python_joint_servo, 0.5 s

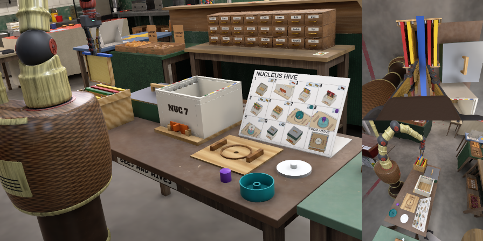R joints -28 21 23 78 1 58 -48, 592 305 396, -3 1 -100, 97 -26 -3, 18. Torso joints 310. Base. Camera -771 -1105 676, 77 54 -35, 53 -84 -12
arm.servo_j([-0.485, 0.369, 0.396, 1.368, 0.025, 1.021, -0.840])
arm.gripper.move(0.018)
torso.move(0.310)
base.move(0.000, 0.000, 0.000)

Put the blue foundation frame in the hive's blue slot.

arm.servo_j([-0.288, 0.358, 0.402, 1.379, 0.014, 1.020, -1.030])
arm.gripper.move(0.009)
